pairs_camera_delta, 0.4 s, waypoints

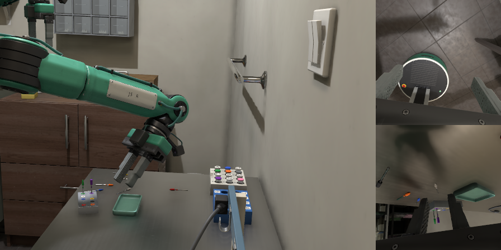R -145 125 1000, -49 80 -36, 75 18 -63, 30. L -478 -270 1403, -5 97 23, 68 20 -71, 110. Camera 392, 4 -97 -23

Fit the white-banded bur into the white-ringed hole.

R: position x=+0 y=+7 z=+1 rotation rx=+0.1 ry=+0.0 rz=-0.1 grip=-12 | L: position x=+0 y=+0 z=+0 rotation rx=+0.0 ry=+0.0 rz=-0.1
